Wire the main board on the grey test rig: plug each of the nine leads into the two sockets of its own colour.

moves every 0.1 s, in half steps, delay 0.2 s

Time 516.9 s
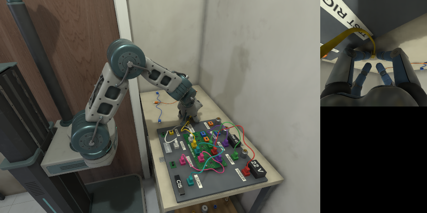C534 R539633430523581554458459581033t500473656i526500657m500525657r475500657e477535367

R500460500483500508500t500504499i493500498m500493497r506500498
R500460500483500508500t500513496i485500494m500486494r514500494
R500474500t500503500i501500501m500503501r497500501
R500490500t500499501i506500502
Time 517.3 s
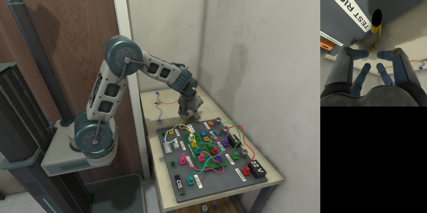C534 R539625429519588544460466585023t500476656i519500654m500518654r482500654e474532369

R500498500
hold
hold
hold
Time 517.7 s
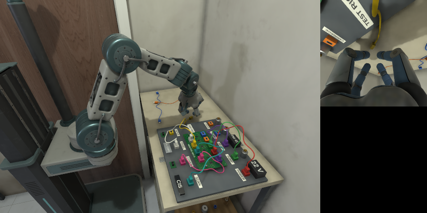C534 R539625429519588544460466585035t500473657i527500657m500527658r473500657e474532369

R500506500498514501500
R500512500495528503500
R500512500495536503500
R502512501497536503500
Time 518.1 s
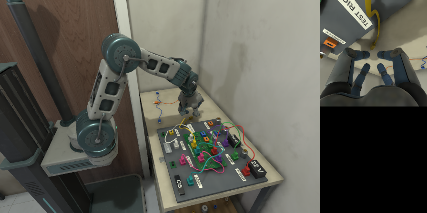C534 R539626429522589540469467589036t500473657i527500657m500528658r473500657e473531370

R501512498498536501500
R501514498498534499500
R499514498500532500500
R501514498500528500500
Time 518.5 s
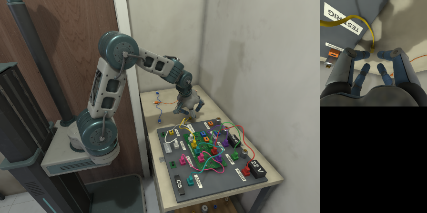C534 R539629429531590531496468595036t500473657i527500657m500528658r473500658e471530374

R500518500500516500500
R499520502
R496512505
R491502510
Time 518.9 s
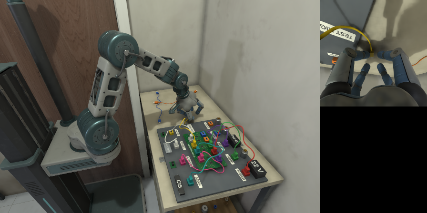C534 R540632429534590528506468595036t500473657i527500657m500528658r473500658e471530376

R488496513
R490494514
R490494514
R490496512
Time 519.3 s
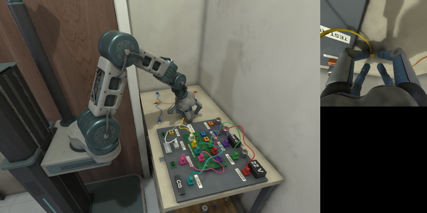C534 R537632431534590528506468595036t500473657i527500657m500528658r473500658e470530377

R494498507
hold
hold
hold
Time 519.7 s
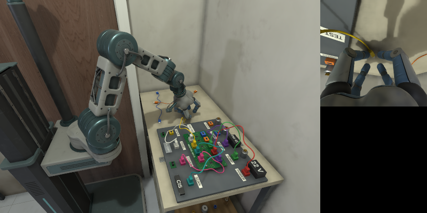C534 R536632433534590528506468595036t500473657i527500657m500528658r473500658e470530377

hold
hold
R503500497500488500500
R505498491498476499500
R508496486500470500500
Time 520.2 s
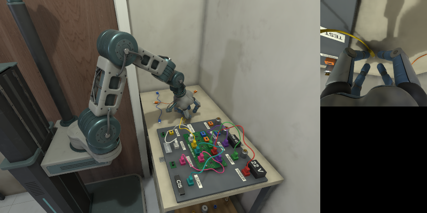C534 R536632433533590529503469595036t500473657i527500657m500528658r473500658e470530377

R508496488500472500500
R505498491500482500500
hold
hold
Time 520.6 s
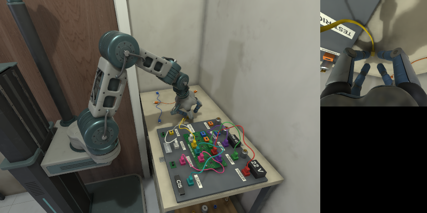C534 R538631430528590534486469594036t500473657i527500657m500528658r473500658e472531374

hold
hold
R497498497508506492500
R493496496517512484500
R490494491520516481500
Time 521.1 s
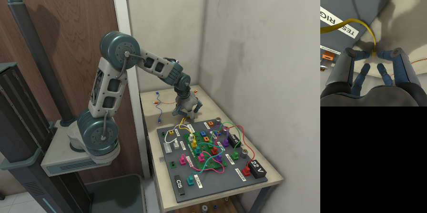C534 R538631430528590535485468594036t500473657i527500657m500528658r473500658e471530373

R491494493520516481500e465498478
R493500494517512482500
R491504493514510485500
R497512497510506492500
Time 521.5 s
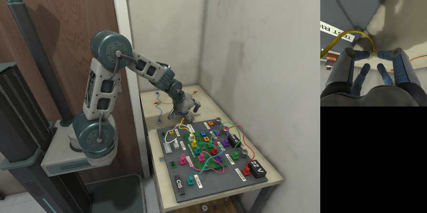C534 R536630429545578544490456589036t500473657i527500657m500528658r473500658e465530369

R500518500i499500500m500499500r501500500
R501516498t500503499i494500498m500494498r506500498
R500512500t500503500i497500500m500497500r503500500
R500510500t500501500i497500499m500496499r504500499
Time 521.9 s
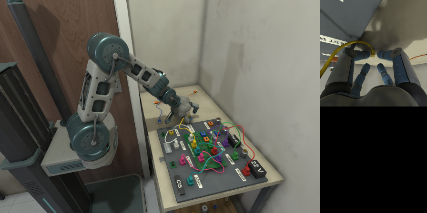C534 R536632429549574546491452587035t500473657i527500657m500527658r473500657e465531370

Rt500503499i494500497m500493497r507500497
R500506500t500505498i490500496m500488495r511500495
hold
R499502502t500503499
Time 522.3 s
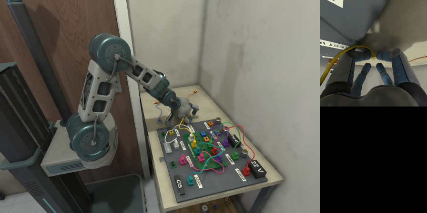C534 R536634428549574546491452587020t500479655i519500655m500519655r481500655e466531370

Rt500500501i499500501m500501501r500500501
Rt500498501i503500502m500505503r495500503
R500502500i502500501
Rt500500501i499500499m500502501r498500501
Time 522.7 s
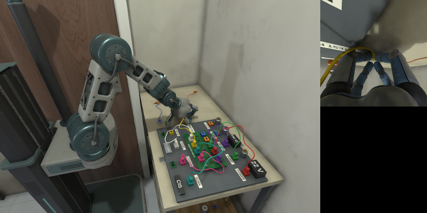C534 R536634429549574546491452587014t500481655i517500655m500514653r486500653e466531370

Ri497500498m500499499r501500499
R500500500t500501500i495500498m500497499r503500499
R500498500t500501499i494500497m500496498r504500498
R500496500t500502498m500496498r505500498
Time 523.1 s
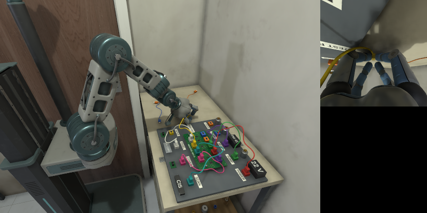C534 R536634429549574546491452587016t500481656i518500655m500516654r483500654e466531370

R500494500t500501500i499500500m500501500r500500501
R500490500t500500501i501500501m500503502r497500502
R500486500m500504502
R500484500
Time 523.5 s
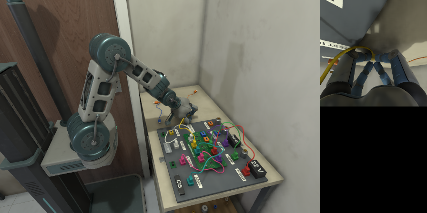C534 R536633429549574546491452587015t500480655i517500655m500514653r486500654e465531370

R500484500i498500500m500500501r499500501
R500488500
Rt500501499
Rt500502500r501500500
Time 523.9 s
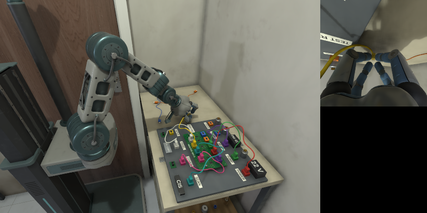C534 R536630429549574546491452587018t500480656i518500656m500517655r483500655e463529368

hold
hold
R500496500t500505498i493500497m500495498r505500498
R500490500t500509495i487500493m500489494r511500494
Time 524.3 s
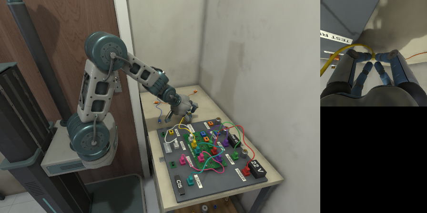C534 R536629429549574546491452587017t500480657i518500656m500516656r484500656e463529368

R500490500t500510495i485500492m500487493r513500493
R500492500t500510495i485500492m500489494r511500494
R502494501
hold
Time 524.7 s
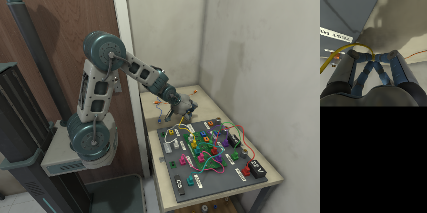C534 R536628429549574546491452587008t500482655i515500655m500510653r490500653e462529368

R500498500
hold
hold
hold
R496484499480496505500
